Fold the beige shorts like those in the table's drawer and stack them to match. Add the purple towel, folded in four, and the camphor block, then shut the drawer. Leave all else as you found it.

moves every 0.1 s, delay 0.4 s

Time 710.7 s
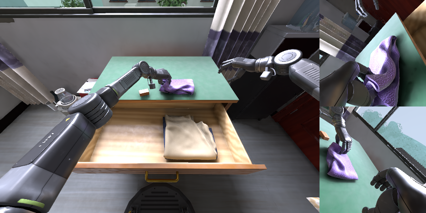C549 R589586377478591535434460564054t515513624i521581625m504581625r487582621l473584610e621552270 L507613392515593534410527467005t517457621i524437625m504437625r487442623l472442609e443570301 E500539

L502500486499491499500e487495500
L502500486499491499500t505466479
L501499486499491500500
L502500485499491500500
L502500486499491500500
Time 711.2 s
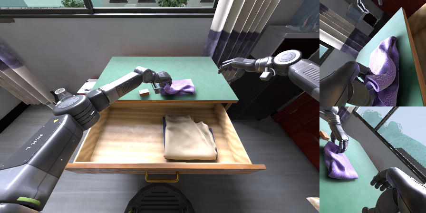C549 R589586377478591535434460564054t515513624i521581625m504581625r487582621l473584610e621552270 L508613386511593536415527454005t516457621i524438625m504437625r487441623l472442609e432570300 E500539

L502500486499491499500e497500499
L502499487499491499500e498501499
L502499487499491499500r501503499e499503499
L502500487499491499500
L502500487500491500500m500515494
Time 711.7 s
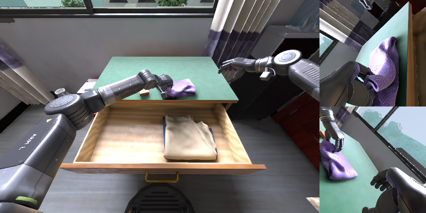C549 R589586377478591535434460564054t515513624i521581625m504581625r487582621l473584610e621552270 L509613380505593536424527442005t515458622i524438625m504437625r487441623l472442609e427569299 E500539

L502500487500491500500r500503499
L503499486499491499500
L503499486499492499500t507465479i495524490
L503500487499493500500
L502500487499493500500l500501500
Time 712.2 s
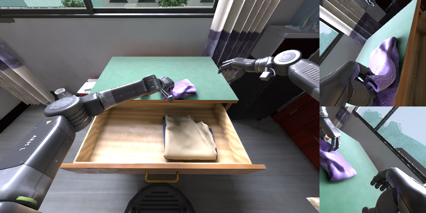C549 R589586377478591534434460564054t515513624i521581625m504581625r487582621l473584610e621552270 L510613374501593537434528431005t514458622i524438625m503437625r487441623l472442609e426571299 E500539

L502499488499493499500
L502499489499493499500
L501499491500494499500r501504499
L501499492500496500500
Lt510464478
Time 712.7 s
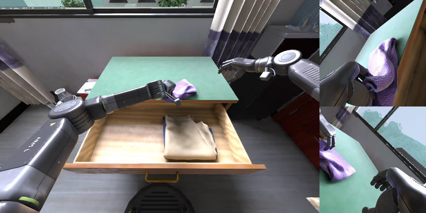C549 R589586377478591535434460564054t515513624i521581625m504581625r487582621l473584610e621552270 L512613368497594535444528422005t511458622i519438625m502437625r487441623l472442609e427574298 E500539

L500499497500499500500r501509496
hold
hold
hold
L498500498498500500500t509466481i501523491m502514495r501506497
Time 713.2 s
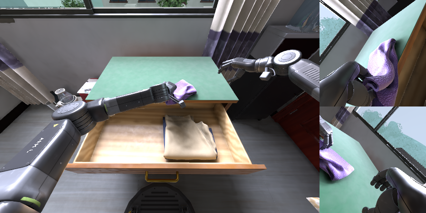C549 R589586377478591535434460564054t515513624i521581625m504581625r487582621l473584610e621552270 L513613364495594535450528418005t511458622i519439625m502437625r487441623l472443609e428576298 E500539

L496500497497500500500t507481491i501515495m502509497r500502498l500497500
L496499497495500501500t505503501i501502499m502501500r500495499l500493500e499493502
L496500496495500502500t503509502i500500499m501501500
L497500496495500502500t503515502i500494500m500495500r500490500l500492500
L497499495496500501500t503509502i500499500m500499500r500497500l500497500
L497499495496500501500t502512501i500494500m500494500r500494500l500494500
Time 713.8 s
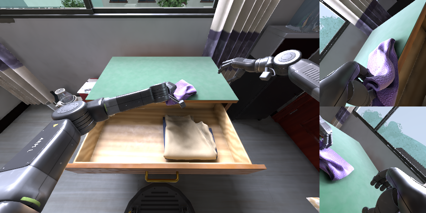C549 R589586377478591535434460564054t515513624i521581625m504581625r487582621l473584610e621552270 L512613364495594533450526418006t512459622i521438626m503437625r488442622l472442609e428575298 E500539

L497499495497500501500t501503500i500497500m500497500r500499500l500497500
L497500496497500501500t499505499i500492499m500491499r500493500l500492500
L497500496t499499499i500497499m500496499r500498500l500497500
L497500495499500499500t499504500i500493499m500491499r500493500l500493500
L497500494500501498500r500496500l500496500
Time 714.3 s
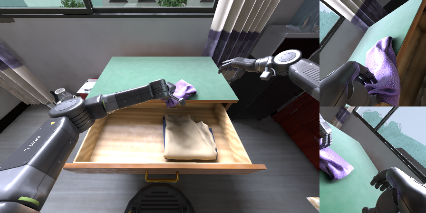C549 R589586377478591534434460564054t515513624i521581625m504581625r487582621l473584610e621552270 L511613362493596525449518416026t516474625i521433626m504434626r487434621l472433609e428573299 E500539

L497501495502501498500t500508500i500491500m500494500r500492500l500492500
L497501496503500498500t500504500i500495500m500499501r500496500l500496500
L497502495505500497500t500507500i500492500m500497501r500493500l500494500
L497502496507500496500t500503500i500495500m500499501r500497500l500497500
L497504495508500495500t500506500i500492500m500494500r500494500l501495500
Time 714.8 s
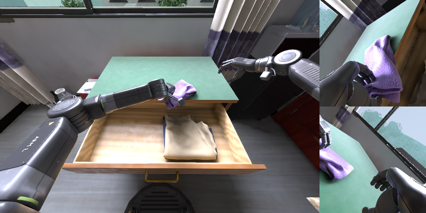C549 R589586377478591535434460564054t515513624i521581625m504581625r487582621l473584610e621552270 L510613359493597523449516416041t515479624i521423625m504423624r487426621l472424610e426573298 E500539

L497504495509500494500t500503500i500496501m500497500r500498500l501498500
L497505496510500493500t500506500i500494501m500493500r500495500l501497500
L497505497512500492500i500496500l500497500
L498506498513500492500i500498500e491520488
L498506499513500492500
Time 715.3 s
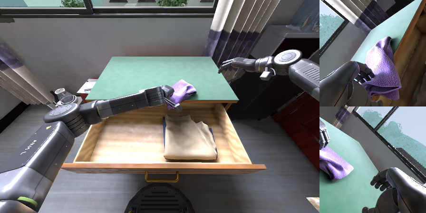C549 R589586377478591535434460564054t515513624i521581625m504581625r487582621l473584610e621552270 L509615358499595532450527418056t515487624i521414625m504418626r487418621l472416610e422577296 E500539

L499506500513500492500i500502500
L500506499513500492500i500503500
L500505500513500492500i500503500m501500499l500499500
L499504500511500493500i500503500m501501499
L499503500507500495500i501503500
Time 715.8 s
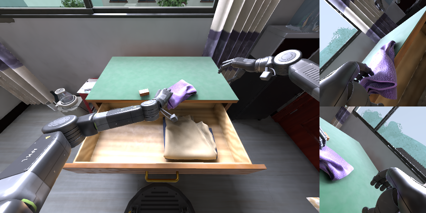C549 R589586377478591535434460564054t515513624i521581625m504581625r487582621l473584610e621552270 L509618358510586551455549426067t515493624i521409625m504411625r487414621l473412609e417587290 E500539

Li501503500m500502500
Li500503500
Li500503500m499502501
Li500503500
hold
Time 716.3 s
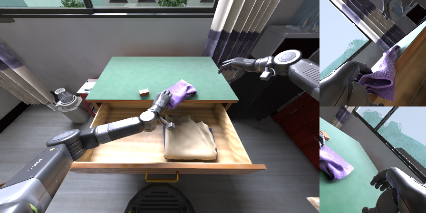C549 R589586377478591534434460564054t515513624i521581625m504581625r487582621l473584610e621552270 L509620358520573566462567437066t515493624i521412625m505412625r487413621l473412609e416598283 E500539

L499499499501499500500t500498500r500504500l500503500
L499498499502498500500t501490500i500506501m500503500r500506500l500505500
L500498498502497499500t500496500i500505500m500505500r500504500l500501499
L500498498502496499500t501489499i500508500m500504499r500505500l499502498
L501498498501496499500t499500500i500501500m500502500r500502500l499495498
L501497499501497500500t500499500i500502500m500501500r500504500l499498498
L501497499501497500500t500489499i500508500m500505500r500505500l500503499
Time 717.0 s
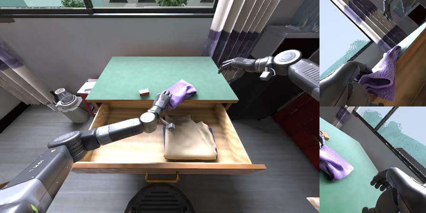C549 R589586377478591535434460564054t515513624i521581625m504581625r487582621l473584610e621552270 L509620359519571567463569438061t515490625i521414625m504414626r487416621l473417611e416599282 E500539

L501497499501497500500t502473494i499516498m500509498l500507500
L501497499500497499500t504460486i499524495m500513497r500505500l500506500
L500497499500497500500t503467486i499523494m500514497r500507500l500507500e505499503
L500498499500497500500t501484494i500516496m500511499r500508500l500508500e505499503
L500498499500497500500t500498501i500511498m500507500r500508500l500508500
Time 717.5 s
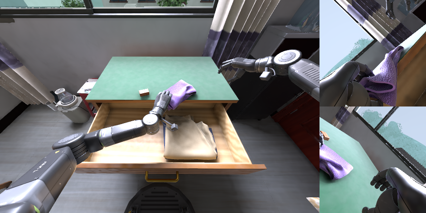C549 R589586377478591535434460564054t515513624i521581625m504581625r487582621l473584610e621552270 L510619358516570570467571437049t515483624i521419625m504419625r487421622l473417609e419602282 E500539

L500498498500497500500t499501502i500508499r500507500l500507500
Lt499504503i500506499m501504500r500506500l500506500
L499498498t499504502i500505499r500505500
L499497499499500500500t499505502i500504500r500504500l500503500
L499496499t500496499i500507499m500504500
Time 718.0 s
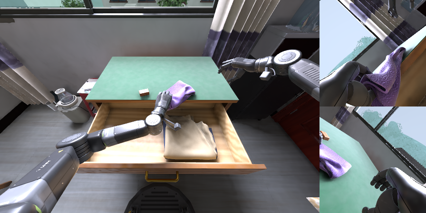C549 R589586377478591535434460564054t515513624i521581625m504581625r487582621l473584610e621552270 L510617358513569571471571436006t517454617i521434624m504432624r487430622l472429609e421602282 E500539

L500495500498500501500t501491497i500508498m500504499
L500495500498500501500t502480491i500514496m500507498r500503499l500502500
L500495500498500501500t502478489i499515494m500508497
L499496499498500501500t503472485i499519493m500510497
L499495499497500501500t504471483i499520492m500511496r501502500l500501500
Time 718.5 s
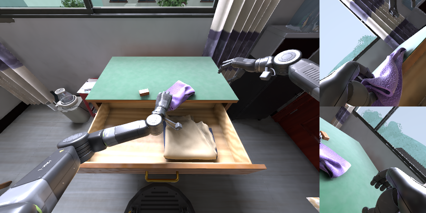C549 R589586377478591535434460564054t515513624i521581625m504581625r487582621l473584610e621552270 L510616358511570571471571435010t516461621i521437624m504435624r487437622l472436609e422602283 E500539

L499496500t504471483i499521492r501503500l500502500
Lt504470482i499522491m501512496r500503500l500503500
Li499523491r500503500
Lt505470482
Lt505469481i501524490m500513495r500503500l500501500
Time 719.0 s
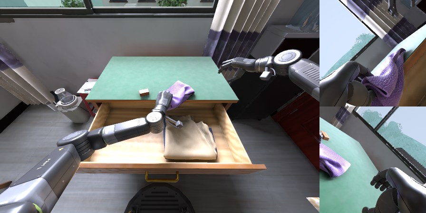C549 R589586377478591535434460564054t515513624i521581625m504581625r487582621l473584610e621552270 L511615358510573568470567432004t517457620i521438624m504437624r487439621l472438609e422600284 E500539

Ll500501500
hold
L499499499l500501500
Lr500502499
Lt505468481
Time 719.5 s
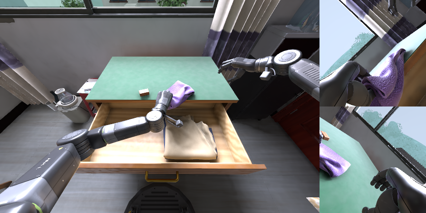C549 R589586377478591535434460564054t515513624i521581625m504581625r487582621l473584610e621552270 L511614358510573567470567432003t515456621i517438625m504438625r487441622l472441609e422599284 E500539

hold
Li501525490
L499500500m502513495r501502500
Lm502514494r501503500l500501500
Lt502467480m501515494
Li490521491r500503499l501502500
hold
L500498499t500466479i489522490
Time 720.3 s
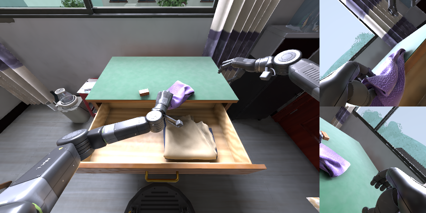C549 R589586377478591535434460564054t515513624i521581625m504581625r487582621l473584610e621552270 L511615358510573567470567432002t520456621i528440625m504438626r487443622l472442609e422599284 E500539

L500493499
L499487499m501515493
L499483499498500501500t500465479i488521491r500502500
L499482500495499502500e502485510
L500481501492499502500i490523490l500501500e504481513
L500481502490499503500i494527489
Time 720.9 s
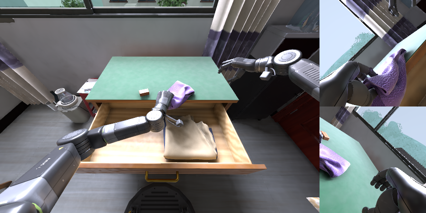C549 R589586377478591534434460564054t515513624i521581625m504581625r487582621l473584610e621552270 L511613358510573567470567432002t522457621i531441625m504439626r487445622l473444609e422599285 E500539

L499482502490499503500i496528488
L499483502490498503500r500501500
L499489501t503466479
L500494500497500501500
hold
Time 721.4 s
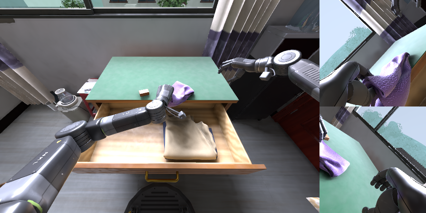C549 R589586377478591535434460564054t515513624i521581625m504581625r487582621l473584610e621552270 L511605359506581559469557424001t518455621i520437626m504441625r487446622l473445609e423593289 E500539

Lt503466478m501514494l500501500
Li499529487r500501500
hold
L499499499500499500500t503465478m502514493
Li497529487
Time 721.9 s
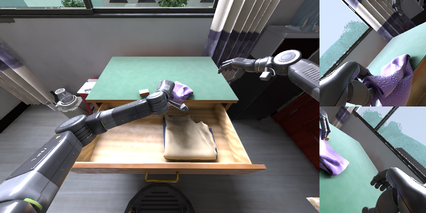C549 R589586377478591534434460564054t515513624i521581625m504581625r487582621l473584610e621552270 L511602359504585552468551420001t518455622i520437626m503441625r487447622l473445609e425588292 E500539

L499499499
Lr500501499
hold
hold
L498501497500501500500
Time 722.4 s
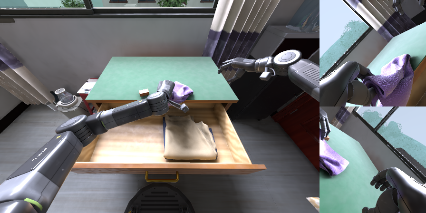C549 R589586377478591535434460564054t515513624i521581625m504581625r487582621l473584610e621552270 L511602359504585552469551420001t519455622i522438626m504441626r487447622l473446609e426588292 E500539

L497504495500503501500
L495508492499504501500
L495510491498505501500
L495511491498505501500
L495512492497505502500
L496512492497504501500
L497511493497503501500
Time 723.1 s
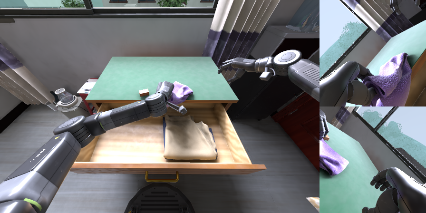C549 R589586377478591535434460564054t515513624i521581625m504581625r487582621l473584610e621552270 L510604358504585552465550421001t519455622i521437626m504441626r487448622l473446609e423589291 E500539

L498508495497502501500
L498505496e498497501
L498503498
hold
hold
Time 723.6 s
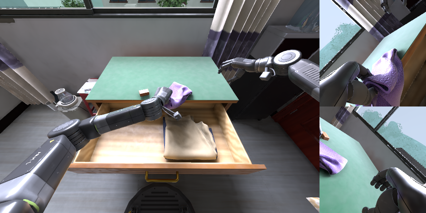C549 R589586377478591535434460564054t515513624i521581625m504581625r487582621l473584610e621552270 L508611354506588547459545421001t519455622i521437626m504441626r487448621l473446609e419591289 E500539

L499499499
hold
L500498499500501500500t502467479i498529488
L503494501501501499500t500478489i499521492m501509496r500497500l499497500
L505491503t497499499i499509497m500503498r500494500l500493500
L504492503501501499500t495513502i499500498m500496499r500491500l500492500
L502495502501501499500t495511502i499503498m500499499r500494500
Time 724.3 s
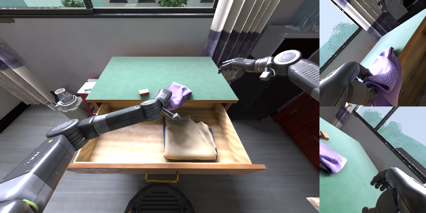C549 R589586377478591534434460564054t515513624i521581625m504581625r487582621l473584610e621552270 L508613353506589546458544421001t519455622i521438626m504441626r487448621l473446609e419590289 E500539

L501497501t495516502i499497499m501494499r500491500l500492500
L501497501t497510501i499498500m501497500r500496500l500495500
L501497502499500501500t498511500i500493500m500493500r500492500l500492500
L501498503498500501500t500502500i500497501m500497501r500497500l500497500
L501498503497500502500t501503499i500493500m500494500r500493500l500493500
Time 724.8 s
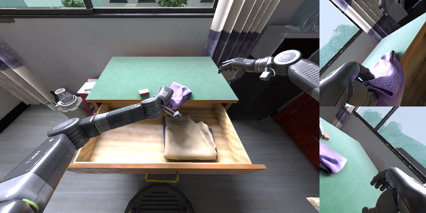C549 R589586377478591535434460564054t515513624i521581625m504581625r487582621l473584610e621552270 L510610355508588547457546422013t516466624i521439625m504439625r487439621l473438609e419589290 E500539

L501499503495500502500t501500500i500496500m500497500r500497500l500497500
L501500503494500503500t501504500i500494500m500494500r500494500l500494500
L502501504493500504500t500502500i500497500m500497500r500497500l500497500
L502502504492500505500t500506500i500494500m500494500r500494500l500494500
L502503504490500505500t500503500i500497500m500498500r500498500l500497500
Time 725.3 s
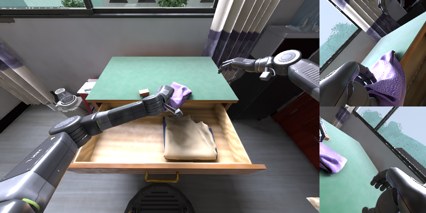C549 R589586377478591535434460564054t515513624i521581625m504581625r487582621l473584610e621552270 L511610356506590544456542421030t514477624i521431625m504431625r487430621l472428609e421588291 E500539

L502503503491500505500t500505500i500495500m500495500r500495500l500495500
L501504503491500505500
L500504502493500504500
L500503501495500503500
hold
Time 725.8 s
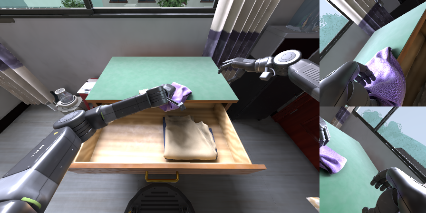C549 R589586377478591535434460564054t515513624i521581625m504581625r487582621l473584610e621552270 L512612358499595531453527416042t515482624i521424625m504425625r487424621l472422609e426583295 E500539

hold
hold
L500500500499499501500t500502500i500498500m500498500r500498500l500498500
L500500501498499501500i500497500
L501500501498499501500t500504500i501494500m500495500r500496500l500496500
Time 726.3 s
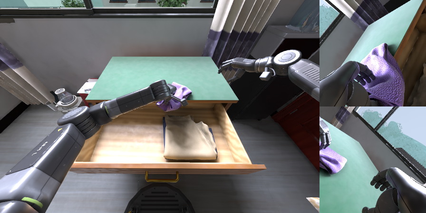C549 R589586377478591535434460564054t515513624i521581625m504581625r487582621l473584610e621552270 L512614358494597522452517414048t515485624i521422625m504422625r487421621l472419609e430581297 E500539

L500500501t500502500i501496500m500497500r500498500l500498500
L500500502499500500500t500505500i501492500m500493500r500496500l500496500
L500500502t500502500i500495500m500496500r500498500l500498500
L501499502499500501500t500505500i500491500m500492500r500495500l501496500
L501499502t500503500i500495500m500496500r500497500
L501499502t500506500i500491500m500493500r500495500l501498500
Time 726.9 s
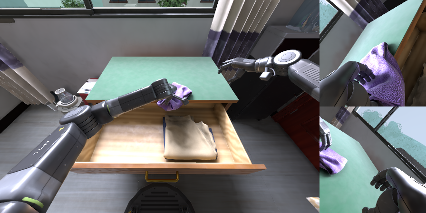C549 R589586377478591535434460564054t515513624i521581625m504581625r487582621l473584610e621552270 L513614359493598520453514413055t515488624i521418625m504418625r487418621l472415609e432580297 E500539

L500500502499500500500t500503500i500494500m500498500l500498499
L500499502t500505500i500492499m500496500r501495500l500495498
L500499502t500504500i500494499r501496500
L500499502499500501500t500505500i500493499m500496500r500495500l499493497
L500499502
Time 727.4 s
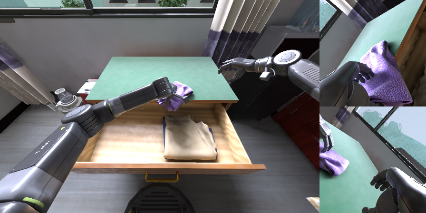C549 R589586377478591535434460564054t515513624i521581625m504581625r487582621l473584610e621552270 L513614360492598519453513413068t515493624i521410625m504410625r487413621l473411609e433579298 E500539

L501499502t500505500i500495500m500495500r500496500l499494498
Lr500497500
L500499502499500500500t500505500i501496500m500494500r500495500l499493497
L500499502
Lr500498500
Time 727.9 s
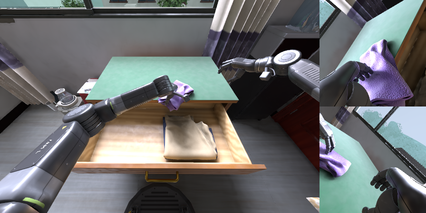C549 R589586377478591535434460564054t515513624i521581625m504581625r487582621l473584610e621552270 L514614362491598517453511413082t515500624i521401625m504404625r487406622l473408608e435579298 E500539

Li500501500
Lt500498500r500502500l500501501
Lt501494501i500504501m500502500r500504500l500503502
Lt501489502i500507502m500504501
Lt500490501i500508502r500503500l500503501
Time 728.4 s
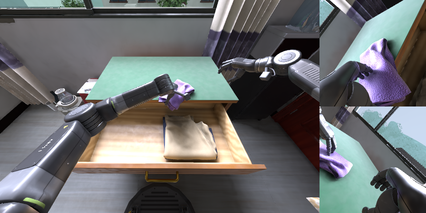C549 R589586377478591535434460564054t515513624i521581625m504581625r487582621l473584610e621552270 L514614363491598516453510412094t515506624i521396625m504398625r487400622l472400605e436578298 E500539

Lt500495500i500505501m500502500
Lt500501500
Lm500501500r500502500l500499500
Lt500503500i500502500m500501500
Lt500502499r500502500
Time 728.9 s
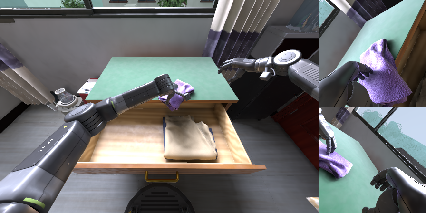C549 R589586377478591535434460564054t515513624i521581625m504581625r487582621l473584610e621552270 L514614363491598516453510412081t515497626i521401626m504401626r487404622l472405607e436578298 E500539

Lt500502499
Lt500502499i500501500
hold
Lr500501500
Li500502500
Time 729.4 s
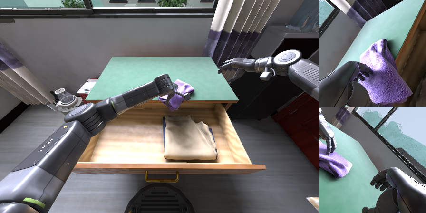C549 R589586377478591535434460564054t515513624i521581625m504581625r487582621l473584610e621552270 L514614363491598516453510412082t515499625i521402626m504403625r488407621l472406607e436578298 E500539

L499497498501499499500t500501500r500500501
L499494497502498498500t500503500i500501500m500499500r500496500l500497499
L498493495504497497500t500505500i500499500m500498500r500493500l500495498e494500500
L496494492505497496500t500505500i500498500m500497500r500493499l500494497
L494496488505498496500r500495500
L491499486505499497500
L491501487505500498500
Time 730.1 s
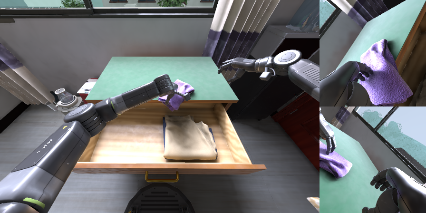C549 R589586377478591534434460564054t515513624i521581625m504581625r487582621l473584610e621552270 L514613362492598518454512412084t515502625i521402625m504402625r488407622l472406607e435579298 E500539

L492503489505500498500
L495506493507500497500
L497510496509500495500
L498512498511500494500t500499500i500502500r500502500l499499500
L498513498512500494500t500492502i500506501m500502500r500507500l499503501
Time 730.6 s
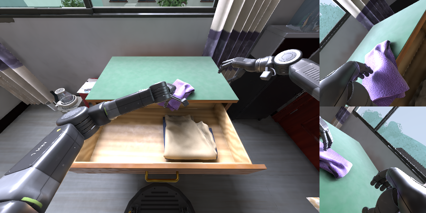C549 R589586377478591535434460564054t515513624i521581625m504581625r487582621l473584610e621552270 L512612357497597526458522412092t515507625i521400625m504400625r487399622l473402606e428581296 E500539

L499511499512500494500t500498501i500502501m500501500r500504500l499501500
L499509499512500494500t500492501i500505501m500503500r500505500l500503501
L500508500512500494500t500487501i500508501m500504500
L500507501512500494500t501481501i500511501m500506500e498516488
L500506502512500494500t500505498i500502499m500504500r500504500l500503502e499515488
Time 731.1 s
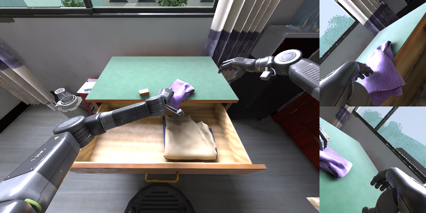C549 R589586377478591534434460564054t515513624i521581625m504581625r487582621l473584610e621552270 L511617356504591541460539417089t515505625i521402625m504400625r487401622l472402606e423590291 E500539

L500505503512500494500t500509498i500502499m500505500e501516488
L501505503512500494500t500510498i500502499m500504500e503517488
L501503504510500495500t500501499i500503500m500504500
L501502503508500496500t500490501i500507501r500504500l500504501
L501501503506500497500t501473499i500516501m500508500r500505500l500505501
